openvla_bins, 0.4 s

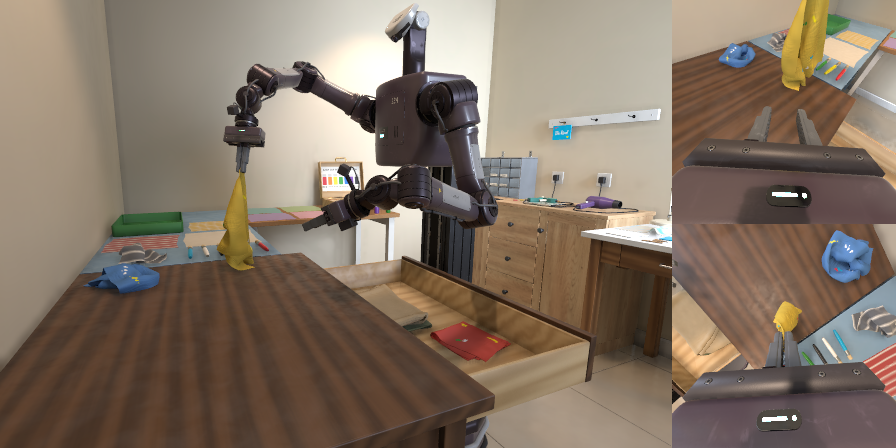R -279 -163 1106, -9 99 -8, -99 -8 13, 2. L -59 2 951, -80 35 50, 47 -16 87, 36. Base. Camera 451, 0 -99 -17

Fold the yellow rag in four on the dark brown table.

171 90 128 155 102 129 13 128 128 128 128 128 128 83 128 128 128
